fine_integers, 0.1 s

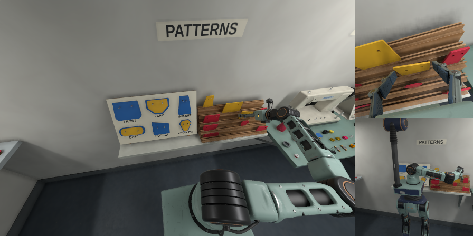R 495 -488 149, 69 -1 -72, -1 -100 1, 112. Base. Head -10 48. Camera -2 121 772, 66 -12 -74, -18 -98 0
49451,-48791,14851,29070,-72,11693,11208,0,0,0,-1759,8367

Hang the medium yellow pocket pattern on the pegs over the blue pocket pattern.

49734,-48801,14530,29047,-83,11703,11206,14,3,-1,-1757,8368
